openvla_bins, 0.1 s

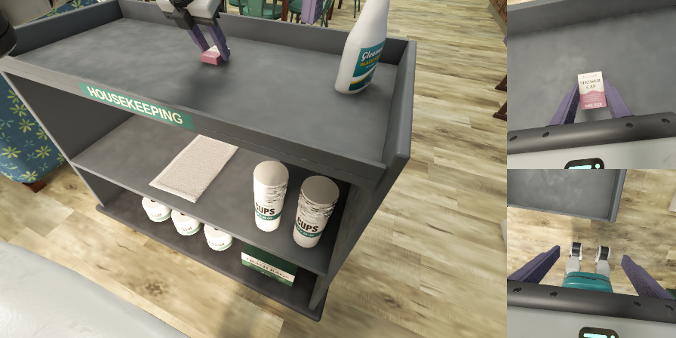R 111 -110 176, 0 69 72, 90 31 -30, 128. L -99 -307 648, 23 24 94, 90 32 -30, 48. Camera 1139, 0 -69 -72

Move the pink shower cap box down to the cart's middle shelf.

128 128 128 128 128 128 255 123 124 113 126 125 126 86
